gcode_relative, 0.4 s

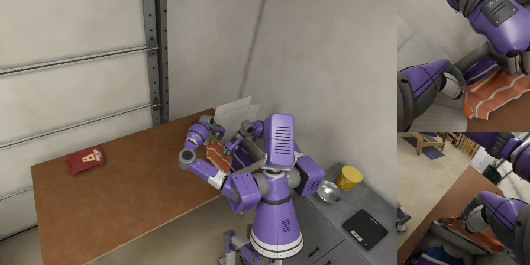R 391 80 235, 0 0 -100, -21 98 0, 0, tips 16 43 122, 22 58 125, 4 57 124, -13 53 122. L 529 109 251, 0 0 -100, -21 98 0, 0, tips 16 -49 121, 19 -58 125, 4 -51 123, -13 -51 121. Base. Camera -447 664 1390, 66 -28 -70, -31 -95 8

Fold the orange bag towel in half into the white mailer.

T1 G91 G1 X7.8 Y-31.7 Z-13.8
T2 G91 G1 X8.2 Y-33.5 Z-10.8
